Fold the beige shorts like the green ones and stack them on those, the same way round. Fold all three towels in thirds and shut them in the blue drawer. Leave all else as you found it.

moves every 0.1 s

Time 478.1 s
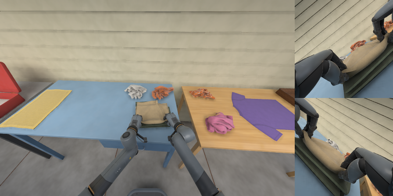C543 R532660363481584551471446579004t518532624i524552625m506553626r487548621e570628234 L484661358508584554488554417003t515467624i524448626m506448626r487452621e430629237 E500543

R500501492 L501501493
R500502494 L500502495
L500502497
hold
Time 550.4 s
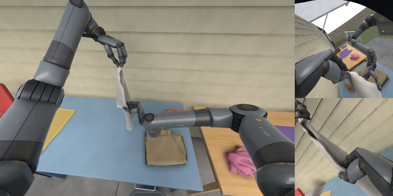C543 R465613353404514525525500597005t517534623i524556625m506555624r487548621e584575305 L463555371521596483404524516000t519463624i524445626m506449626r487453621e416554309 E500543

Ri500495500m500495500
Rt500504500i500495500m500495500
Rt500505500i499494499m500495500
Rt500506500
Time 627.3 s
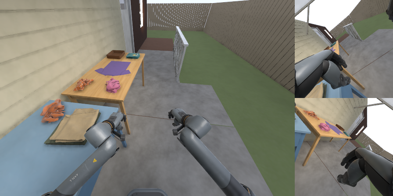C543 R537631342494597523478476594030t517524624i526570625m506570624r485570621e591620236 L459633335503597524489524404030t517476623i526430625m506429625r485430621e404618230 E500543

B571501502
B570501501
B568501501
B565500500
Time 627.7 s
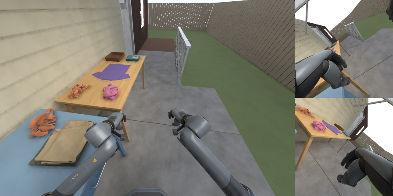C543 R537631342494597523478476594030t517524624i526570625m506570624r485570621e591620236 L459633334503597524489524404030t517476623i526430625m506429625r485430621e404618230 E500543

B561500500
B558500500
L500500499 B551500501
B545500501
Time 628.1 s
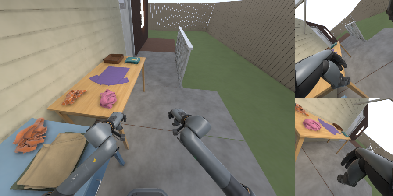C543 R537632342494597523478476595030t517524624i526570625m506570624r485570621e591620235 L459633334503597524489524404030t517476623i526430625m506429625r485430621e404618229 E500543

B538500501
B530500501
B521500500
B513500500
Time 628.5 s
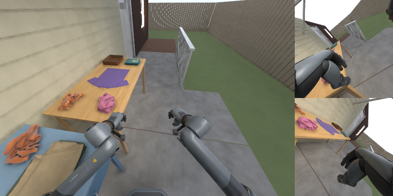C543 R537632342494597523478476595030t517524624i526570625m506570624r485570621e591620235 L459634334503597524489524404030t517476623i526430625m506429625r485430621e404618229 E500543

hold
B501500503
B501500509
B503500517
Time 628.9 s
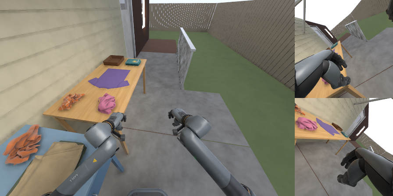C543 R536631342494597523478476594030t517524624i526570625m506570624r485570621e591620237 L459633335503597524489525404030t517476623i526430625m506429625r485430621e404618231 E500543

B504500525
R499500502 B505501532
L499500500 B506501539
B508501544
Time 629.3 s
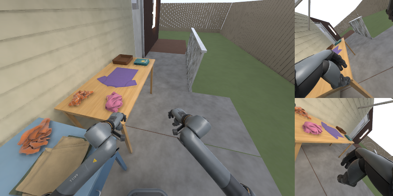C543 R536631342494597523478476594030t517524624i526570625m506570624r485570621e591620236 L459633334503597524489524404030t517476623i526430625m506429625r485430621e404618230 E500543

R499500500 B509501549
B509501555
R499501501 L499500501 B510501560
B511501564
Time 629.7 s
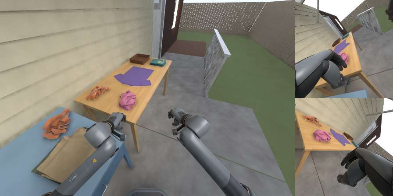C543 R536631342494597523478476594030t517524624i526570625m506570624r485570621e590620236 L459633334503597524489524404030t517476623i526430625m506429625r485430621e403618230 E500543

L499500499 B512501569
B512501573
B513501576
B514501579
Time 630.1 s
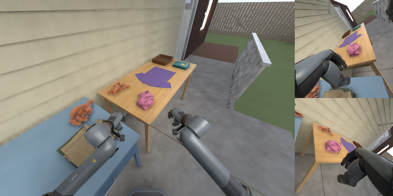C543 R536631342494597523478476594030t517524624i526570625m506570624r485570621e590620237 L459633334503597524489524404030t517476623i526430625m506429625r485430621e403618230 E500543

B514501582
R499500500 B514502583
B514502584
B514502583
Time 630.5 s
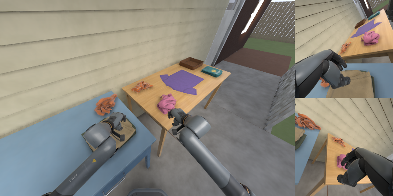C543 R536631342494597523478476594030t517524624i526570625m506570624r485570621e590620236 L459633334503597524489524404030t517476623i526430625m506429625r485430621e403618229 E500543

B514502583
B514502582
B514502581
B514502580
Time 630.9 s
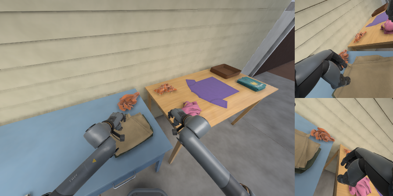C543 R536631342494597523478476594030t517524624i526570625m506570624r485570621e590620237 L459633334503597524489524404030t517476623i526430625m506429625r485430621e403618230 E500543

B513502577
B512502574
B512502571
B511502566
